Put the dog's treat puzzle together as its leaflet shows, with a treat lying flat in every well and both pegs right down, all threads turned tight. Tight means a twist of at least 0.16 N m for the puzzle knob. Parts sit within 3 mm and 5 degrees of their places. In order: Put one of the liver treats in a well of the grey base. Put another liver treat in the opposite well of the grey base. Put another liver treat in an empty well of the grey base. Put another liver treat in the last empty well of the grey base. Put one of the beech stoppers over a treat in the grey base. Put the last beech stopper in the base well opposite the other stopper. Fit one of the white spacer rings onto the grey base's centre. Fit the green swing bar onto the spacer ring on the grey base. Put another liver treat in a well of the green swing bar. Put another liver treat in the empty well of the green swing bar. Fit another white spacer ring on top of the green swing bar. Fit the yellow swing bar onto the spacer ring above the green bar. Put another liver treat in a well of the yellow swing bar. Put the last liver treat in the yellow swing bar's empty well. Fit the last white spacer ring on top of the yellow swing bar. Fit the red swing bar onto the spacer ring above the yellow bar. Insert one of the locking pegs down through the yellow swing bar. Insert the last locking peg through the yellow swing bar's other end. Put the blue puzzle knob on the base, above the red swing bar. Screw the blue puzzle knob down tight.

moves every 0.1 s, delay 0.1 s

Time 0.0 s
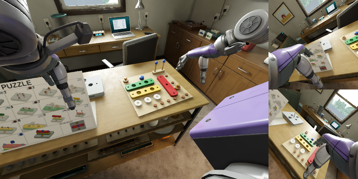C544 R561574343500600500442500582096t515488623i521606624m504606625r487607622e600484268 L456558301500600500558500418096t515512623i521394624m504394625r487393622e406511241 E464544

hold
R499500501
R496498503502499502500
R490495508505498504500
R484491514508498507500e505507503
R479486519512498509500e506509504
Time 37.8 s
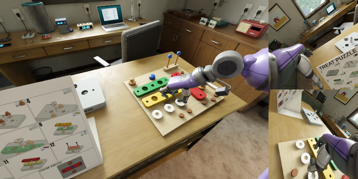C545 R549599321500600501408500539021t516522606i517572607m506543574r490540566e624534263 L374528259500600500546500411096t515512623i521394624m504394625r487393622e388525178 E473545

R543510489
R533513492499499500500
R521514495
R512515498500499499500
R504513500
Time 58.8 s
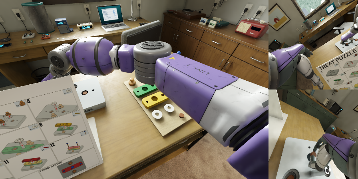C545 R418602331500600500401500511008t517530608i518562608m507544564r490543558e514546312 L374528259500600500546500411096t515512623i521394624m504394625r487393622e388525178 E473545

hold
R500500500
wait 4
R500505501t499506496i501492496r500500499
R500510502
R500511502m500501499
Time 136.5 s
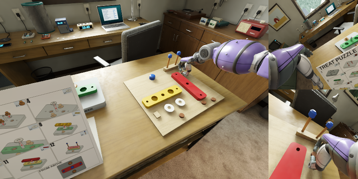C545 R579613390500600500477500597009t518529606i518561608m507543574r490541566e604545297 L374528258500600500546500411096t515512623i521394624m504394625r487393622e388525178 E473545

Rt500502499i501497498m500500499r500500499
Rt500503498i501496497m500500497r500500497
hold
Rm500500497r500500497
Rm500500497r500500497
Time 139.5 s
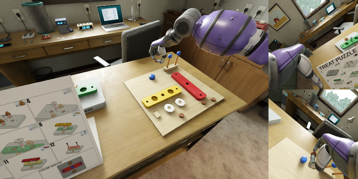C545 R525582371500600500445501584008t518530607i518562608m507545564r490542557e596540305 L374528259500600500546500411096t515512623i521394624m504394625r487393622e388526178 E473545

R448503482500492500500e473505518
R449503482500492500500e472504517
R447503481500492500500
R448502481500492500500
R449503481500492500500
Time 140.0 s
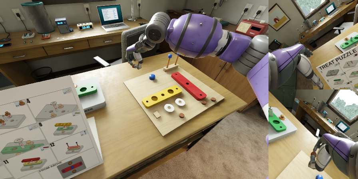C545 R497583361501600500434501575008t518530607i518562608m507545564r490542557e580543314 L374528258500600500546500411096t515512623i521394624m504394625r487393622e388525178 E473545

R448503481500492501500
R447503481500492501500e462503511
R448503482500493500500e458499510
R448504482500493500500
R449507482500492500500
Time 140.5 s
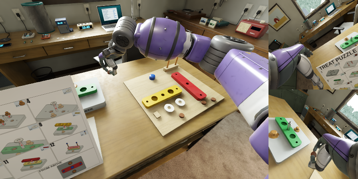C545 R468585351501600499424501565008t518530607i518562608m507545564r490542557e558544320 L374528258500600500546500411096t515512623i521394624m504394625r487393622e388525178 E473545

R450509482500492501500
R452511483501493501500
R460513485501494501500
R472517489500495500500e475504497
R485518495500497500500e487505497
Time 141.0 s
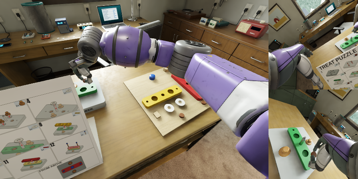C545 R443592342501600499415501553008t518530607i518562608m507545564r490542557e538548319 L374528258500600500546500411096t515512623i521394624m504394625r487393622e388525178 E473545

R494515498
R499511499500499501500
hold
hold
hold
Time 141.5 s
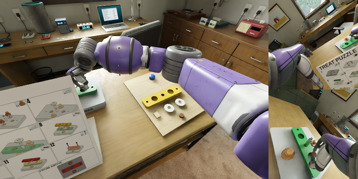C545 R441597341500600499414500552008t518530607i518562608m507545564r490542557e537550318 L374528259500600500546500411096t515512623i521394624m504394625r487393622e388525178 E473545

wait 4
R500505500t499504497i501493497
R500510500t499505497
R500510500m500500499r500501499
R500507501
R500505500
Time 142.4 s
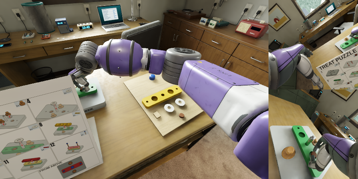C545 R441600341500600499414500552008t517530607i518562609m507545564r490543556e537552318 L374528259500600500546500411096t515512623i521394624m504394625r487393622e388525178 E473545

hold
hold
hold
Rt500502498i501496498
R500501500t500499500i500499500
Ri500501500
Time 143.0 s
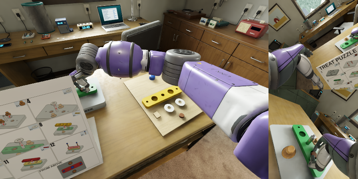C545 R441601341500600499414500552008t518530606i518562609m507545563r490543556e537553318 L374528259500600500546500411096t515512623i521394624m504394625r487393622e388525178 E473545

R500500500t500498500i500502500
R500494500t500497500i500503500
R500487500i499504500m500500501
R501478500t499492501i499508499m500499505r500498504
R503469500t499495500m500498507r500497506
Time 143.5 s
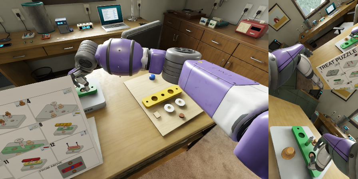C545 R441596341500600499414500552015t517525607i517568608m507544565r490543557e537550318 L374528259500600500546500411096t515512623i521394624m504394625r487393622e388525178 E473545

R508462498500499499500m500499507r500497507
R515461496500498499500m500500506r500499505e514478505
R523469494500497500500r500500504
R531476492500497500500
R539487491500496500500
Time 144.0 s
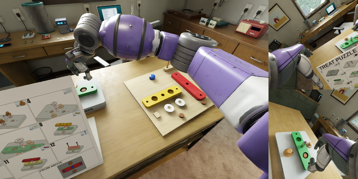C545 R453577338500600501412499548020t516522607i517572608m507543573r490540566e547542320 L374528259500600500546500411096t515512623i521394624m504394625r487393622e388525178 E473545

R545497489499496500500
R549505488499496499500m500500501
R551509487500496499500
R551512487499496500500e552500486
R552512487499495500500
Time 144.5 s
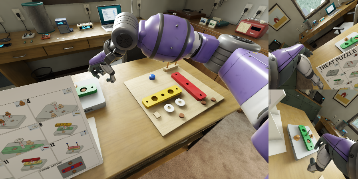C545 R478580332500600501409499542021t516522606i517572608m507543574r490540566e574543316 L374528258500600500546500411096t515512623i521394624m504394625r487393622e388525178 E473545

R552511487499495499500
R552511487499496499500
R551512487499496500500
R551512487499496500500
R551512487500496499500
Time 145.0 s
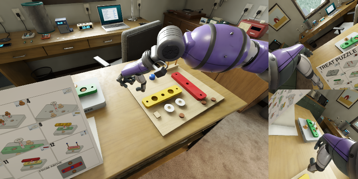C545 R506586325500600500406500534021t516522606i517572608m507543574r490540566e602541300 L374528258500600500546500411096t515512623i521394624m504394625r487393622e388525178 E473545

R551512487500495499500
R552513487499495500500
R550513488499496500500
R551515488499496500500
R550516487499495499500e520483457
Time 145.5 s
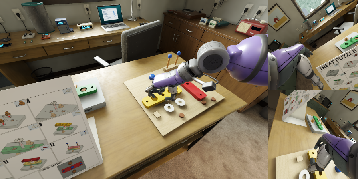C545 R533593317500600500404500527021t516522606i517572608m507543574r490540566e619531275 L374528258500600500546500411096t515512623i521394624m504394625r487393622e388525178 E473545

R549517488500496499500
R543518490500496500500
R533520492
R523520495500497499500
R512518497
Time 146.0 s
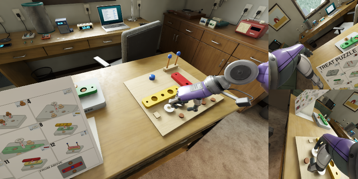C545 R554604312500600500402500520021t516522606i517572608m507543574r490540566e624526261 L374528259500600500546500411096t515512623i521394624m504394625r487393622e388526178 E473545

R503513499
R500507500
R500502500500500500500
R500500500
hold
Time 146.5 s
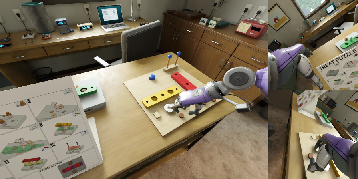C545 R555607312500600500402500520021t516522606i517572608m507543574r490540566e624527262 L374528259500600500546500411096t515512623i521394624m504394625r487393622e388526178 E473545

hold
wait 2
R499504500
R499508500
R499511500
R500512500
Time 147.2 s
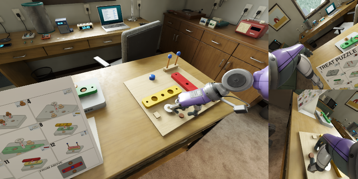C545 R554610312500600500402500520021t516522606i517572608m507543574r490540566e624527263 L374528259500600500546500411096t515512623i521394624m504394625r487393622e388526178 E473545

R500510500
R500506500
R500503500
hold
hold
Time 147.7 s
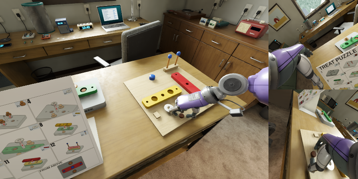C545 R554613312500600500402500520020t516522606i517571608m507543574r490540566e623528265 L374528259500600500546500411096t515512623i521394624m504394625r487393622e388526178 E473545

Rt500503500i500497500
Rt501505500i501495500
hold
Ri501495500
Ri500495500
Rt500501500i500495500
Rt500502500i500495500
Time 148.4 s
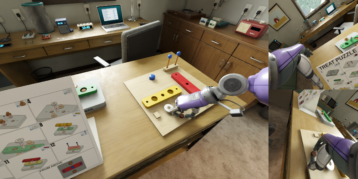C545 R554613312500600500402500520011t517527607i518564608m507543574r490540566e623528265 L374528259500600500546500411096t515512623i521394624m504394625r487393622e388526178 E473545

Rt500504500i501495500
Rt500504500i501495500
Rt500501499i500499499
R500501500t500503498i500496498m500500497r500500498
Rr500500497
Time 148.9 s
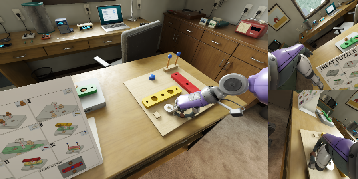C545 R554613312500600500402500520008t517529607i518561608m507543574r490540565e623528265 L374528259500600500546500411096t515512623i521394624m504394625r487393622e388526178 E473545

Rt500504498i501495498m500500497
Rm500500497r500500497
Rm500500497r500500497
Rm500500497
Rm500500497r500500497
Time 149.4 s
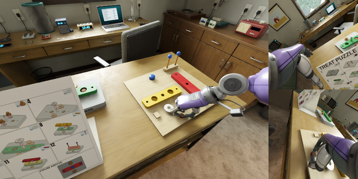C545 R555613312500600500402500520008t518530607i518562608m507543569r490540561e623528265 L374528259500600500546500411096t515512623i521394624m504394625r487393622e388526178 E473545

hold
R500498500m500500497r500501498
R499496500
R498492500
R496488501i501494497m500501499r500501499
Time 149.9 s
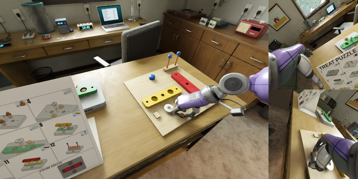C545 R554611312500600500402500520008t518530607i518562609m507543565r490541558e623527264 L374528259500600500546500411096t515512623i521394624m504394625r487393622e388526178 E473545

R487485502
R476483503500499500500
R464482505
R455482506
R450483507500499501500
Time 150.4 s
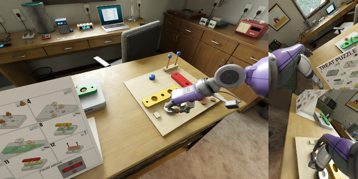C545 R542603314501600500402501519008t518530607i518562609m507544564r490542557e621530273 L374528259500600500546500411096t515512623i521394624m504394625r487393622e388526178 E473545

R449484507
R449485507500499500500
R449486507500499500500
R447486507
R447487507e460513541
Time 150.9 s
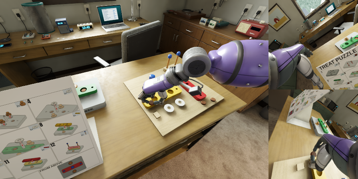C545 R514595318500600500401500517008t518530607i518562609m507544564r490542557e606541295 L374528259500600500546500411096t515512623i521394624m504394625r487393622e388526178 E473545

R448488507500499500500
R448487507
R448488507501499501500
R448488507501499501500
R448488507
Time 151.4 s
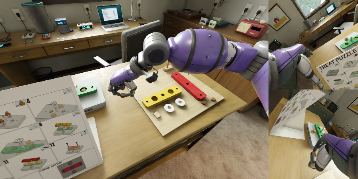C545 R486588322500600500401500515008t518530607i518562609m507544564r490542557e580545313 L374528258500600500546500411096t515512623i521394624m504394625r487393622e388525178 E473545

R448488507500499500500
R449489507e449495514
R447488507501499501500
R449489507501499501500
R449489507
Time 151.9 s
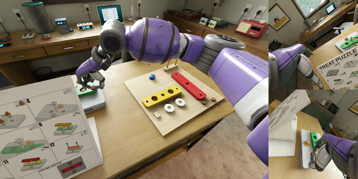C545 R457581326500600500401501513008t518530607i518562609m507544564r490542557e552543320 L374528258500600500546500411096t515512623i521394624m504394625r487393622e388525178 E473545

R447490507500499501500
R448493507
R450500507501499501500e448494491
R454509507
R463519506501499501500
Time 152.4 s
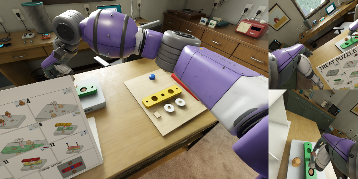C545 R429578329500600499401501512008t518530607i518562609m507544564r490542557e524540317 L374528258500600500546500411096t515512623i521394624m504394625r487393622e388525178 E473545

R472528504
R484532504
R492533502
R498526502
R500517501
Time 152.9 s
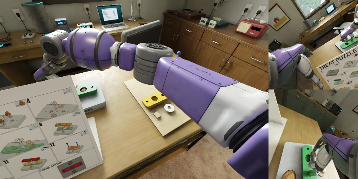C545 R418593331500600499401500511008t518530607i518562609m507544564r490542557e514548312 L374528258500600500546500411096t515512623i521394624m504394625r487393622e388525178 E473545

R501508500
R501503500
hold
hold
hold
hold
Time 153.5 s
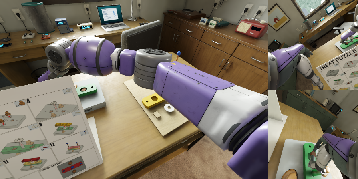C545 R419596331500600500401500511008t518530607i518562609m507544564r490542557e515549312 L374528258500600500546500411096t515512623i521394624m504394625r487393622e388525178 E473545

hold
R499505501t500505497i502491495
R499510502m500501499r500501499
R499511501t500506497
R499508500
R500504499
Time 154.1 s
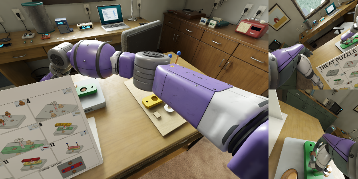C545 R418600331500600500401500511009t518530607i519561608m507545563r490543556e514551311 L374528258500600500546500411096t515512623i521394624m504394625r487393622e388525178 E473545

R500501500
hold
hold
R500501499t500505498i501493497
Rt500502499i500498499
R500501500t500499500i500501500
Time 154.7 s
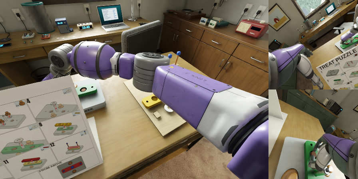C545 R418601331500600500401500511009t518530607i519561608m507545563r490543556e514552311 L374528258500600500546500411096t515512623i521394624m504394625r487393622e388525178 E473545

R500499501t500498500i500502500
R500495500t500497500i500502500
R500489500t499495501i499506500m500499503r500499503e499490503
R500480500t499493500i499509499m500499506r500498506
R500472500t499495500r500497507
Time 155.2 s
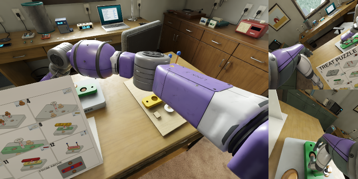C545 R418598331500600500401500511015t517525608i518566608m507545565r490542558e514548312 L374528258500600500546500411096t515512623i521394624m504394625r487393622e388525178 E473545

R500468500t500498499i499504500m500500506r500499505
R500470500t500500499i499501500m500499505r500499504
R500477500
R500485500m499500502
R500493500
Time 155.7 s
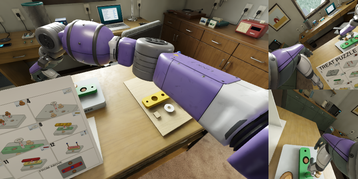C545 R418583331500600500401500511021t517522607i517572608m506543573r490540566e514542312 L374528258500600500546500411096t515512623i521394624m504394625r487393622e388525178 E473545

Rm500500501
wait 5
Rt500500501i500501502m500500501
Rt501495508i500508510m499501511
R500499500t501484516i502520517m498510532
Rt501473515i503528513m499538546
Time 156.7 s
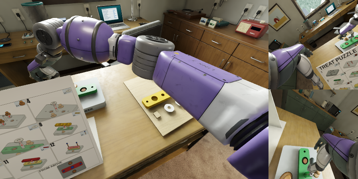C545 R418582331500600500401500511026t518519612i516578615m506543582r490540566e514542312 L374528258500600500546500411096t515512623i521394624m504394625r487393622e388525178 E473545

Rt497472508i505523505m501559537
Rt499483501i506512500m502544518
Rt498493499i504504499m501525501
Rt499497499m500511499
hold
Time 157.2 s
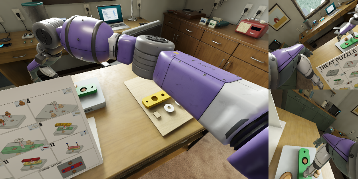C545 R418582331500600500401500511096t516489623i523603625m506602625r490540566e514541312 L374528258500600500546500411096t515512623i521394624m504394625r487393622e388525178 E473545

hold
hold
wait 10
R504497500t500509502i501500500m500497500
R509494500t500515502i501494500m500491500
R519494499t500517501i500491499m500488500
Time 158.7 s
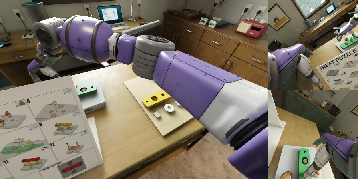C545 R419581331500600500401500511095t515492624i523600626m506604625r490540566e516541314 L374528258500600500546500411096t515512623i521394624m504394625r487393622e388525178 E473545

R529496498i500492499m500488500
R541499497t500504500i500492499m500489500e543499515
R548501497t500501500m500495500e550501513
R551502496t500502500i500499500m501500500
R553504496t500501500i500499500m500499500
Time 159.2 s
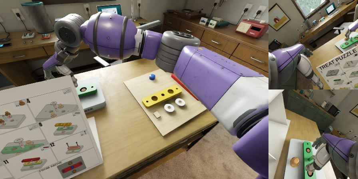C545 R442580330499600501401499511067t515506624i524588625m506589625r490540566e540543320 L374528259500600500546500411096t515512623i521394624m504394625r487393622e388525178 E473545

R553506496m500498500
R553506496
R553507496e551501494
R553507496e553500490
R553508496e552499486
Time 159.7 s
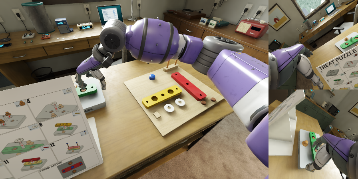C545 R471583327499600501401499511065t515507624i524587625m506587625r490540566e569544318 L374528258500600500546500411096t515512623i521394624m504394625r487393622e388525178 E473545

R553508496
R553508497
R553508497
R553509496
R552509496500500499500
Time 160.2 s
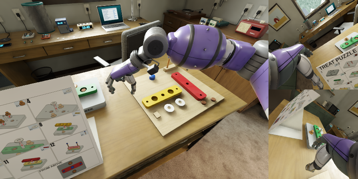C545 R499588325499600500401499511065t515507624i524587625m506587625r490540566e595543305 L374528258500600500546500411096t515512623i521394624m504394625r487393622e388525178 E473545

R552509497
R552510497
R552512496
R551513496
R548514497
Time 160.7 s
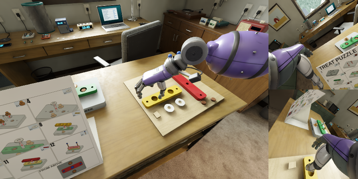C545 R525593323500600501401500511065t515507624i524587625m506587625r490540566e615535284 L374528258500600500546500411096t515512623i521394624m504394625r487393622e388525178 E473545

R541515497
R532517498
R521518499
R511516500
R503513500
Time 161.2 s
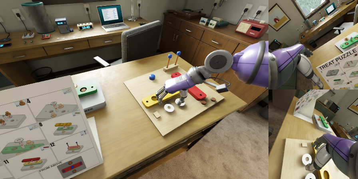C545 R543602322500600500401500511065t515507624i524587625m506587625r490540566e619531275 L374528258500600500546500411096t515512623i521394624m504394625r487393622e388525178 E473545

R500508499
hold
hold
hold
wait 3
R499503500t500505500i500494500m500495500
